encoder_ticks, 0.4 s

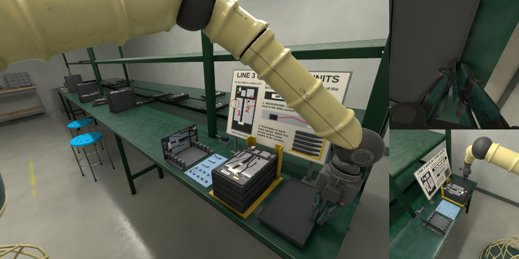R joints 102 11 -43 82 69 -53 111, 685 -645 40, 2 15 -99, -19 -97 -15, 8. Torso joints 725. Camera 191 -614 503, 71 57 -41, 59 -80 -9
3209,2168,1554,2987,2832,1441,3308,8,725

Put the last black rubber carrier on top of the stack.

3207,2167,1555,2987,2836,1447,3314,9,725
